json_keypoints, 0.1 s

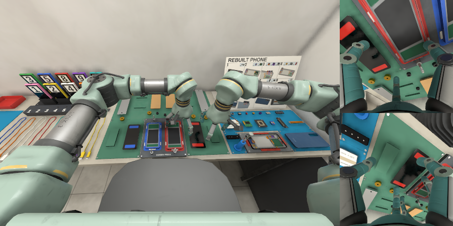R 405 -196 69, 0 0 -100, -3 100 0, 99, tips 0 -58 147, 50 29 147, -50 29 147. L 457 -61 40, 0 -3 -100, -3 100 -3, 128, tips 0 72 147, 62 -36 147, -62 -36 147. Base. Head 0 48. Camera 105 -2 517, 67 0 -75, 0 -100 0
{"right": {"points": [405.7, -196.3, 188.9, 407.4, -255.9, 68.9, 403.3, -136.8, 68.9], "thumb": [0.0, -57.6, 146.7], "index": [49.6, 28.8, 146.5], "middle": [-49.9, 29.2, 146.7]}, "left": {"points": [456.9, -56.7, 159.5, 455.1, 13.1, 37.1, 459.6, -134.5, 42.0], "thumb": [0.0, 72.0, 146.5], "index": [62.4, -35.7, 146.6], "middle": [-62.2, -35.7, 146.7]}, "base": [0.0, 0.0, 0.000], "head": [-0.001, 0.837]}

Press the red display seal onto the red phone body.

{"right": {"points": [405.8, -196.3, 188.9, 407.4, -256.0, 68.9, 403.3, -136.7, 68.9], "thumb": [0.0, -57.8, 146.7], "index": [50.0, 29.0, 146.5], "middle": [-49.9, 29.3, 146.6]}, "left": {"points": [456.8, -56.6, 153.8, 455.1, 13.7, 31.4, 459.7, -134.9, 36.4], "thumb": [0.0, 71.9, 146.6], "index": [62.7, -36.0, 146.5], "middle": [-62.5, -36.0, 146.7]}, "base": [0.0, 0.1, 0.000]}
